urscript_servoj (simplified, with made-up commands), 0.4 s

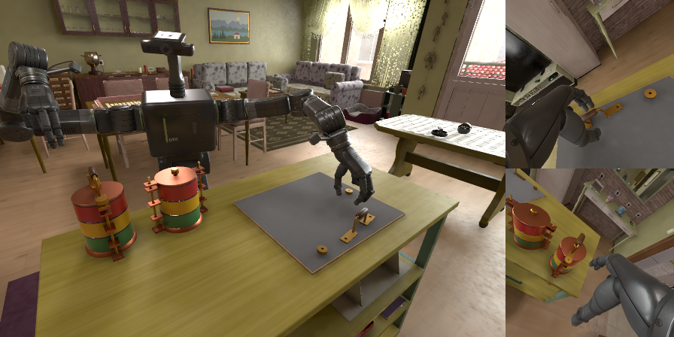R joints 107 83 -45 119 101 -100 25, 369 -354 275, 0 0 -100, 97 25 0, 96, tips 15 -12 123, 24 105 124, 6 106 125, -10 40 66, -22 39 60. L joints 120 48 -109 68 77 -65 49, 682 406 121, -1 -1 -100, -91 -42 1, 42, tips 15 -18 124, 24 -76 125, 6 -75 125, -10 -40 66, -22 -39 59. Torso joints 169. Base. Camera 1186 -70 508, -85 30 -43, 33 94 1
right: servoj([1.8694, 1.4423, -0.7851, 2.0766, 1.7697, -1.7503, 0.4425])
right: rq_move(0)
right: set_thumb([0.015, -0.012, 0.123])
right: set_index([0.024, 0.105, 0.124])
right: set_middle([0.006, 0.106, 0.125])
right: set_ring([-0.010, 0.040, 0.066])
right: set_little([-0.022, 0.039, 0.060])
left: servoj([2.0909, 0.8305, -1.8978, 1.1809, 1.3434, -1.1323, 0.8559])
left: rq_move(143)
left: set_thumb([0.015, -0.018, 0.124])
left: set_index([0.024, -0.076, 0.125])
left: set_middle([0.006, -0.075, 0.125])
left: set_ring([-0.010, -0.040, 0.066])
left: set_little([-0.022, -0.039, 0.059])
set_torso([0.169])
set_base([0.000, 0.000, 0.0000])

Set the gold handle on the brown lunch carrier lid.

right: servoj([1.8701, 1.4423, -0.7844, 2.0766, 1.7707, -1.7513, 0.4427])
right: set_ring([-0.010, 0.040, 0.067])
right: set_little([-0.021, 0.039, 0.060])
left: servoj([2.0095, 0.8148, -1.8917, 0.9989, 1.3953, -1.0201, 0.6907])
left: set_thumb([0.015, -0.017, 0.125])
left: set_index([0.024, -0.075, 0.126])
left: set_little([-0.021, -0.039, 0.058])
set_base([0.000, 0.000, -0.0002])
